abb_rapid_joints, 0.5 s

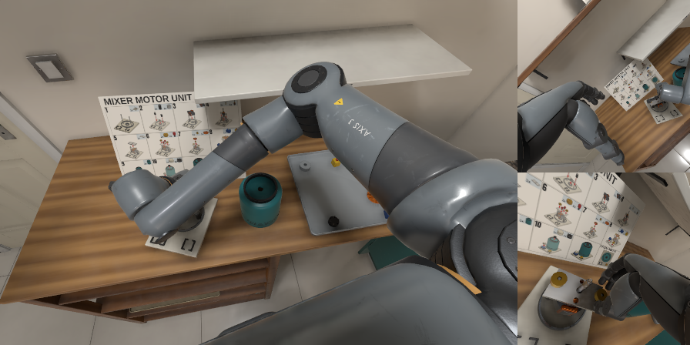R joints 83 20 -101 101 58 -96 150, 491 44 1029, 0 0 -100, 70 -71 1, 31, tips 15 22 123, 26 70 124, 6 69 123, -13 40 64. L joints 16 88 43 124 110 -104 25, 390 328 1486, 0 1 -100, -94 35 0, 96, tips 17 13 122, 29 -106 123, 6 -107 125, -18 -107 121. Torso joints 843. Base. Head -20 54. Camera 119 -24 1589, 56 -20 -80, -34 -94 0
T_ROB_R: MoveAbsJ [83.1,20.2,-100.8,101.5,57.9,-95.6,149.8], vmax, fine, tool0;
T_ROB_R: g_MoveTo 31.2;
T_ROB_R: Set_thumb [14.8,21.7,123.2];
T_ROB_R: Set_index [25.6,70.2,124.3];
T_ROB_R: Set_middle [5.6,68.6,123.2];
T_ROB_R: Set_ring [-13.2,40.3,63.9];
T_ROB_L: MoveAbsJ [16.3,88.3,42.8,124.2,109.5,-103.6,25.3], vmax, fine, tool0;
T_ROB_L: g_MoveTo 96.0;
T_ROB_L: Set_thumb [16.9,12.7,121.9];
T_ROB_L: Set_index [29.1,-106.0,123.5];
T_ROB_L: Set_middle [5.6,-106.9,124.6];
T_ROB_L: Set_ring [-18.0,-107.0,121.0];
Set_torso [843.5];
Set_base [0.0,0.0,0.0];
Set_head [-19.7,53.6];

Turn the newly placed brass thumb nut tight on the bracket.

T_ROB_R: MoveAbsJ [88.5,37.8,-114.9,115.8,28.2,-56.5,112.2], vmax, fine, tool0;
T_ROB_R: g_MoveTo 21.6;
T_ROB_R: Set_thumb [17.7,30.1,122.3];
T_ROB_R: Set_index [25.3,64.1,124.3];
T_ROB_R: Set_middle [5.6,63.8,123.4];
T_ROB_R: Set_ring [-13.2,40.3,66.3];
T_ROB_L: MoveAbsJ [16.4,88.4,42.8,124.1,109.6,-103.6,25.2], vmax, fine, tool0;
Set_torso [842.7];
Set_base [-0.1,0.0,0.0];
